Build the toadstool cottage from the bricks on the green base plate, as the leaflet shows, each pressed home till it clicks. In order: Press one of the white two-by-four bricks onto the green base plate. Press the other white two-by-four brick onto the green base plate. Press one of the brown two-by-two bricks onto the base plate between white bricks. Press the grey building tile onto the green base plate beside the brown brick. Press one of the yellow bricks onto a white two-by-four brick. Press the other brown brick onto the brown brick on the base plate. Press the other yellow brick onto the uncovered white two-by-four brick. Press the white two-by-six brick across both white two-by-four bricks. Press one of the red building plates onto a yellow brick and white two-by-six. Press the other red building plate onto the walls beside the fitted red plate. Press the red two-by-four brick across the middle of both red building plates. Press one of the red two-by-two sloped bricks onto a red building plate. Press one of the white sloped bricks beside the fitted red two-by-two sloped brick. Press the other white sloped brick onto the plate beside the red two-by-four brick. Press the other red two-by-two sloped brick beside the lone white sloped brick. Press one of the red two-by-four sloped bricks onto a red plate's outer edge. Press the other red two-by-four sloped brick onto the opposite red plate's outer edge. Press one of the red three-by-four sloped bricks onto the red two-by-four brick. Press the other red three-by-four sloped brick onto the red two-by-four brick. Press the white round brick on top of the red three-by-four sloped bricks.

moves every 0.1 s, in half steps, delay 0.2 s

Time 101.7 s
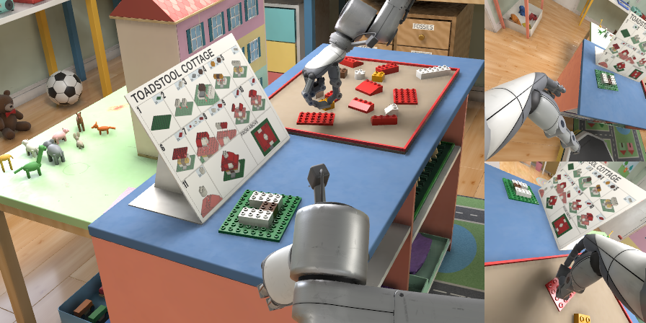C528 R536660620502600494406500466013t516530622i518571624m507548567r489547560e625554651 L512633423549557566584450480104t509510633i525388635m506387635r489387631e591608365

R472498381498466501500t500511497e481726551
R465496364496462501500t500511497
R460500364497464499500t500511497
R459500366500464500500t500511496
R458500369500464500500t500511496
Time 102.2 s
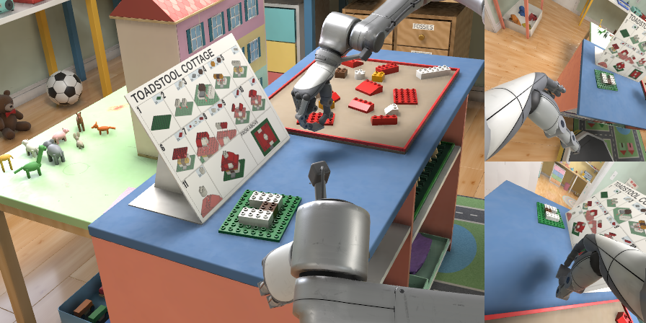C528 R528660588505600493420500440013t516530623i518571623m507548567r489547560e619594660 L512633424549557566584450480104t509510633i525388635m506387635r489387631e591608365

R459500372498466501500t500511496
R459500372497468499500t500511497
R461502372497470499500t500511497
R458502371498472501500t500511497
R459504372498472501500t500511496
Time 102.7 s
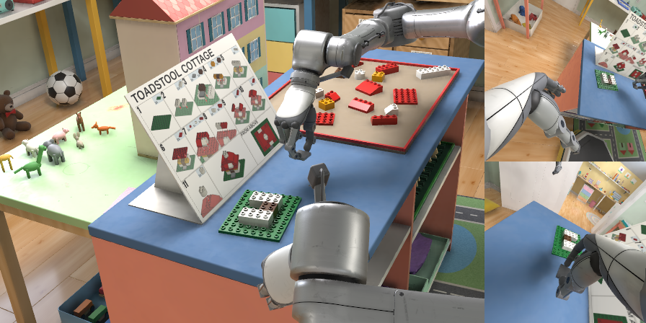C528 R517660553508600495442501419013t516530623i518571624m507548567r489547560e588619646 L512633423549557566584450480104t509510633i525388635m506387635r489387631e591608365

R463508384498476501500t500511496
R469512401498480501500t500511496
R476516428499486503500t500511497i501490497
R483520451499492503500t500511497
R492522475498496501500t500510496
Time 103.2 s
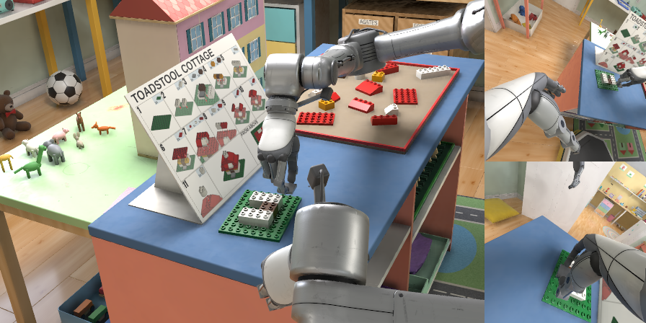C528 R507662523510599497462501408013t516530622i518571624m507548567r489547560e562627622 L512633423549557566584450480104t509510633i525388635m506387635r489387631e591607364

R497520492t500510497i502490496
R501514502t500510497
R503508501t500510497
R503504501t500510497
Rt500510497
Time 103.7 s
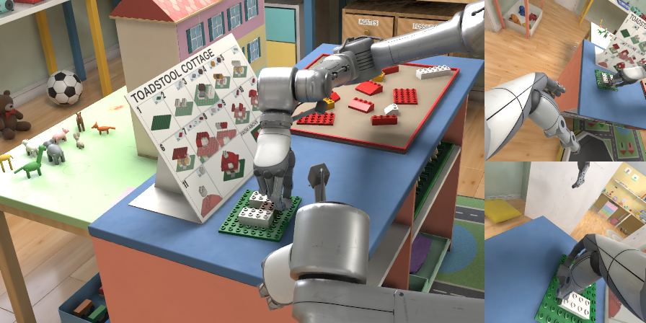C528 R505666518510599497465501406013t516531622i518571624m507548567r489547560e559630615 L512633423549557566584450480104t509510633i525388635m506387635r489387631e592607364

Rt500510497
Rt500510497
Rt500510497
Rt500510497
Rt500510497
R501498504t500510497
Rt500510497
Rt500510497
Rt500510497
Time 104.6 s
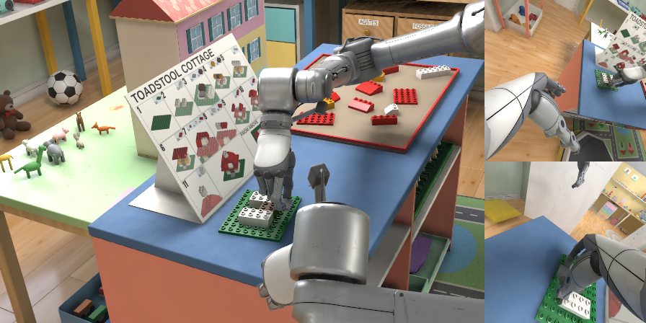C528 R505666518510599497464500407013t516531622i518571624m507548567r489547560e559630615 L512633423549557566584450480104t509510633i525388635m506387635r489387631e592607364

Rt500510497
Rt500510497
R506502504497502499500t500510497
R506504506495504497500t500510497
R506508504t500510497
R503512503t500510497
R503516501t500510497
R501518502t500510497
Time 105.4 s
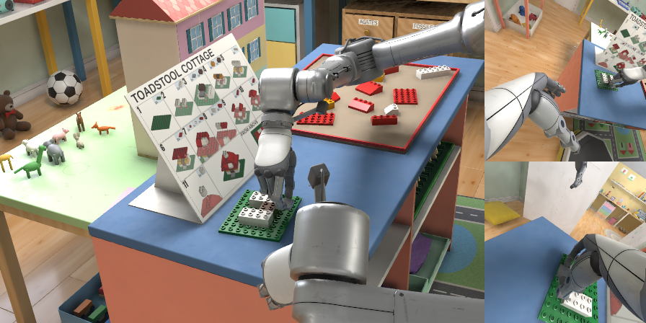C528 R506667519511599494463499407013t516531622i518571624m507548567r489547560e560631616 L512633423549557566584450480104t509510633i525388635m506387635r489387631e592607364

R501518502t500510497
R501514502t500510497
R499510503t500510497i501489495
R499508503t500510497
R499506504t500510497
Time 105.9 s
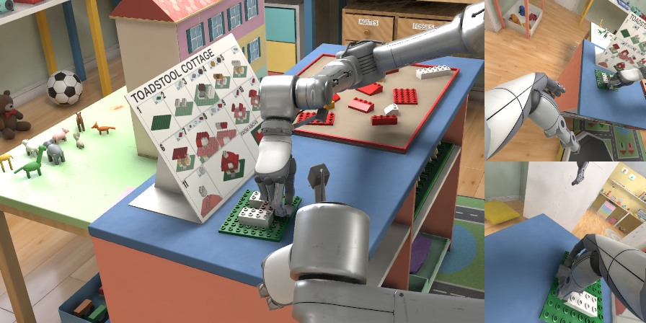C528 R506671518511599494463499407013t516531622i518571624m507548567r489547560e561633616 L512633423549557566584450480104t509510633i525388635m506387635r489387631e592607364

Rt500510497
Rt500510497
Rt500510497
Rt500510497
Rt500510497
R503502501t500510497
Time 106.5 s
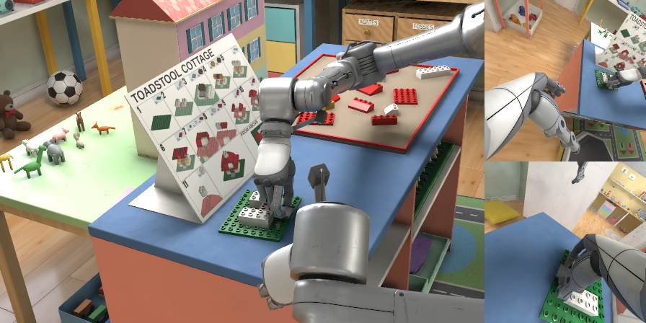C528 R505672519511599494463499407013t516530623i518571624m507548567r489547560e561634616 L512633423549557566584450480104t509510633i525388635m506387635r489387631e592607364

R501504502t500510497
R501506502t500510497
R501508502t500510497
R503508501t500510497
R503510501t500510497
R503514501t500511497i502490496
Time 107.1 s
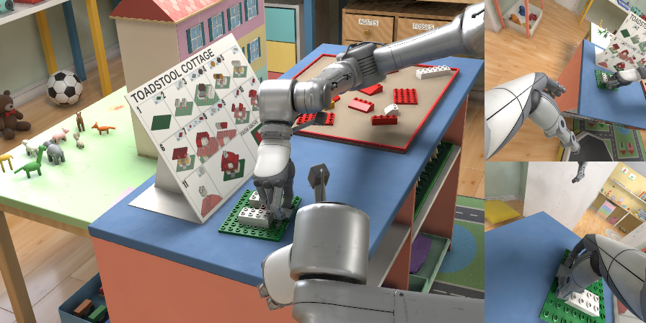C528 R505673519511599494463499407013t516530623i518571624m507548567r489547560e561634616 L512633423549557566584450480104t509510633i525388635m506387635r489387631e592607364

R503518501t500511497
R503520501t500511497
Rt500511497
Rt500511497
Rt500511497
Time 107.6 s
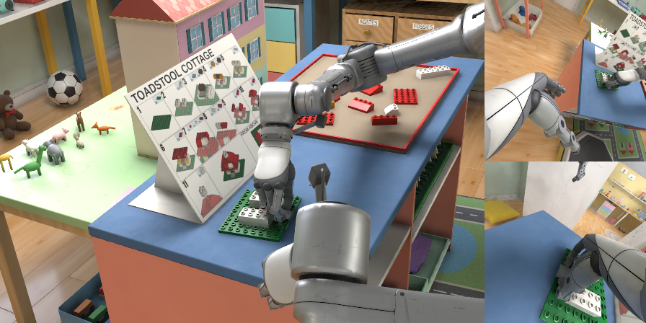C528 R505674519510599494463499407014t516529622i518570623m507548567r489547560e561635615 L512633423549557566584450480104t509510633i525388635m506387635r489387631e591608365

Rt500511497i501491497
R503512503t500507499i501494499
R503508503t500501500i500499500
R503504503t500499500i500501500
R503502503
R503500503t500498500i500502500
R503498501
Rt499495500i499505500
R501496502t499494500i499507500m500499505r500498504
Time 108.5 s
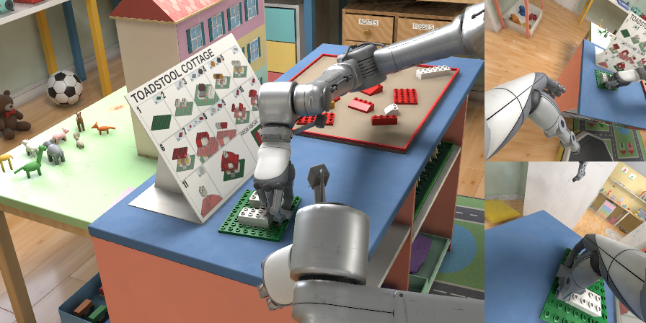C528 R505674519511599494463499407015t516528622i518571623m507548567r489547560e561635616 L512633423549557566584450480104t509510633i525388635m506387635r489387631e591608364

R501492502m500498508r500499505
R503486501m500498508r500499506
R503480501m500500507r500499506
R501470504t500500501r500499505
R501464504i500501501m499501503r500498504
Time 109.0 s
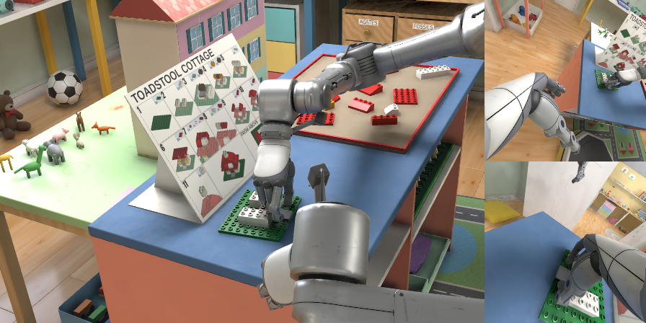C528 R505672518511599494463499407024t515522622i517579623m507546575r489546565e561634616 L512633423549557566584450480104t509510633i525388635m506387635r489387631e592607364

R503468501
R502478499m500500501
R503490501
hold
hold
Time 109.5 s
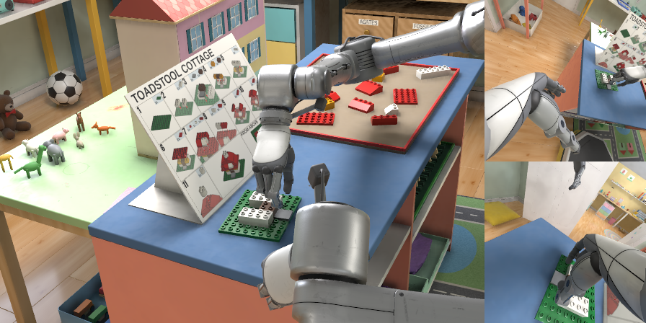C528 R505664518511599494463499407026t515522623i517580624m506547580r489543571e559630616 L512633423549557566584450480104t509510633i525388635m506387635r489387631e592607364

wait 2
Rt499496505i499506506
Rt497486510i498518511
Rt495475511i499525510
Rt495475505i500523503
Ri501513499
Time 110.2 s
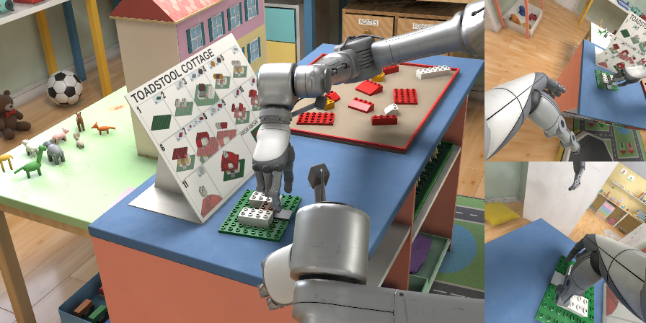C528 R505664519511599494463499407042t513512631i515594634m507547580r489543571e559630616 L512633423549557566584450480104t509510633i525388635m506387635r489387631e592607364

Rt499492498
hold
hold
R505484509500502500500
R509468520500506500500t500504501i500498501
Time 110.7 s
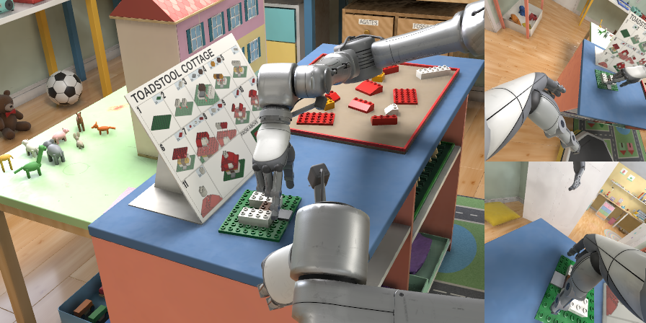C528 R505664519511599494463499407073t509491633i516613634m507547580r489543571e559630616 L512633423549557566584450480104t509510633i525388635m506387635r489387631e592607364

R518462547500510500500t501507501i500495502
R529468573500516500500t501510500i500492501
R540476600501522502500t502510500i500490501
R549484619501526502500t502510500i500490500
R552492628501528502500t502510500i500490500
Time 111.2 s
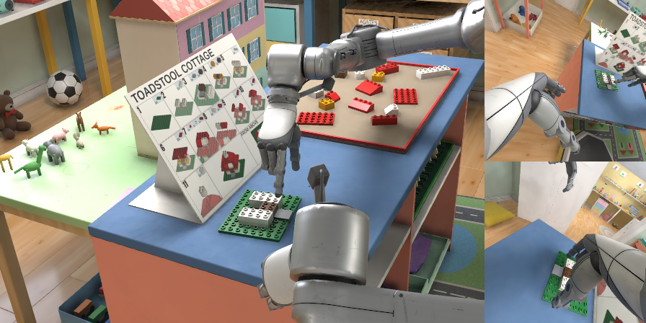C528 R509656530510599494454499411060t510500634i516605636m507547580r489543571e564626625 L512633423549557566584450480104t509510633i525388635m506387635r489387631e592607364

R552498628502530499500t502510500i500490499
R552502628502532499500t502510500i500490500
R552504628502532499500t502509500i500490500
R554504629503534501500t500502500i500495500
R554504628503534501500t500501500i500495500
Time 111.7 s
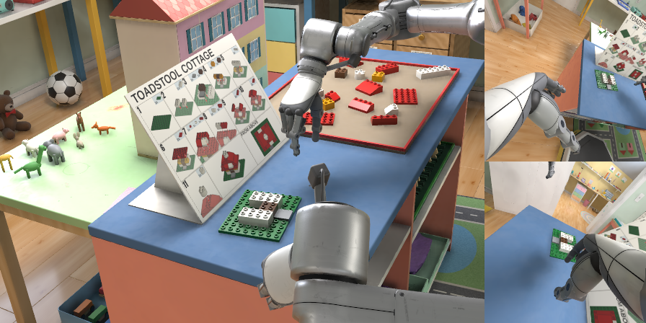C528 R522654562506600492432499426037t513515634i516588636m507547580r489543571e591616649 L512633423549557566584450480104t509510633i525388635m506387635r489387631e592608364

R552504616503532501500t500501500
R545502603504530499500e577360508
R543504595504528499500t500498500e547304478
R540504588504526501500t500503499i500495499m500500499e516288446
R543500583503522501500t500500501i500500499m499500500e511344444
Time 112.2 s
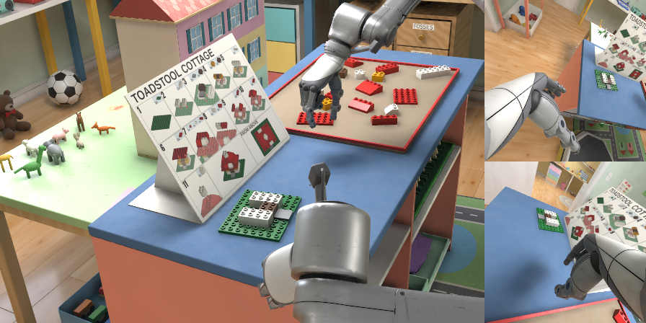C528 R534654591503600493414499449030t513518634i516582636m507547580r489543571e622586660 L512633423549557566584450480104t509510633i525388635m506387635r489387631e591608365

R545500582500524500500t500502500i500502500e529420467
R552502590500526500500i500503500m500500501e550460485
R557506599502530499500e558476491
R562504608502532499500e567484492
R565506617504534499500e573490490
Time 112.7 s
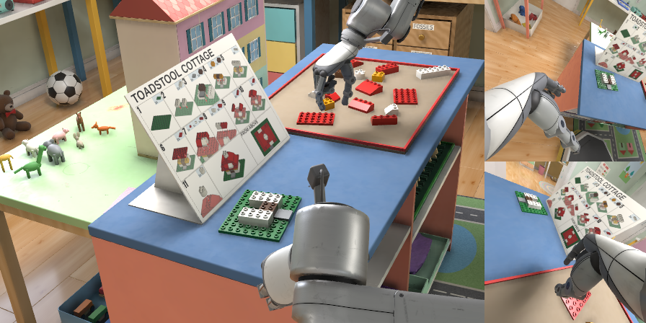C528 R544654613501600494405499469029t513519634i516582635m506547580r489543571e630551650 L512633423549557566584450480104t509510633i525388635m506387635r489387631e591608365

R567506623504536499500e572494488
R569508624504536499500e567494486
R571506622504536499500
R569506622504536499500
R568504621504534499500
